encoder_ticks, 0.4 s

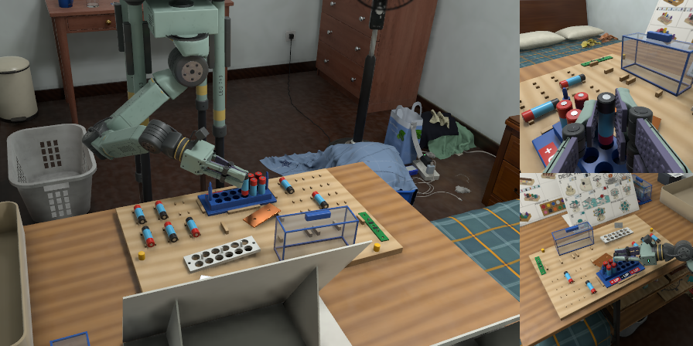R joints 89 53 -80 126 -85 49 -28, 717 16 104, 60 76 -26, 78 -63 -2, 17. Torso joints 585. Base. Camera 1818 -359 833, -79 31 -53, 34 94 4
3062,2654,1136,3487,1081,2602,1732,17,585,0,0,2048

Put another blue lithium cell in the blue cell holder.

3065,2652,1125,3484,1074,2603,1725,12,585,0,0,2048
